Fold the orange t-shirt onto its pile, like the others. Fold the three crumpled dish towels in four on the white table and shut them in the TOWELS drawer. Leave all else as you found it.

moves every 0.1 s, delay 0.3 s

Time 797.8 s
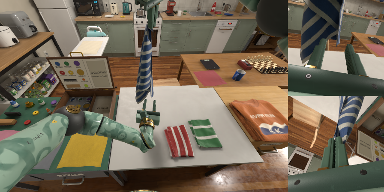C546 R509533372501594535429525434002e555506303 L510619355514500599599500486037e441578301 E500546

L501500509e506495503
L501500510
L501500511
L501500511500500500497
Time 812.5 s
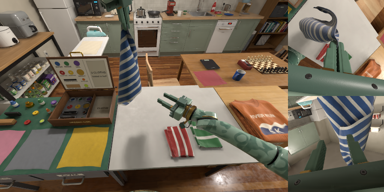C546 R521605349426507567433500426041e611591261 L486536370509595530581476553002e435497299 E500546

hold
hold
hold
hold
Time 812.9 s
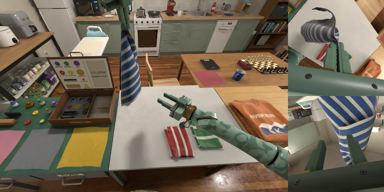C546 R521605349426507567433500426041e611591261 L486536370509595530581476553002e435497299 E500546

hold
hold
hold
hold
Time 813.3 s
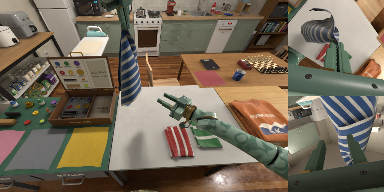C546 R521605349426507567433500426041e611591261 L486536370509595530581476553002e435497299 E500546

hold
hold
hold
hold
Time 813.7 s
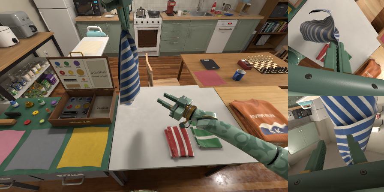C546 R521605349426507567433500426041e611591261 L486536370509595530581476553002e435497299 E500546

hold
hold
hold
hold
